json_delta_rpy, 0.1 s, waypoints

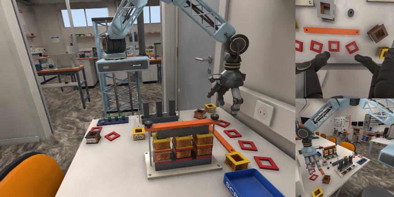R 583 554 124, -1 0 -100, -100 1 1, 74, tips 0 -57 176, 30 123 158, 0 40 169, -30 123 158. Camera 1231 133 430, -94 7 -34, 9 99 -6

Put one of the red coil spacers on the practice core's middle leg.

{"arm": {"position": {"x": 20.4, "y": 4.8, "z": -24.2}, "rotation": {"roll": 0.3, "pitch": -0.5, "yaw": -0.4}, "grip": 0.44, "thumb": {"thumb_x": 0.0, "thumb_y": 6.6, "thumb_z": 0.0}, "index": {"index_x": 0.0, "index_y": 1.7, "index_z": -1.2}, "middle": {"middle_x": 0.0, "middle_y": -1.7, "middle_z": -3.8}, "ring": {"ring_x": 0.0, "ring_y": 1.7, "ring_z": -1.2}}}
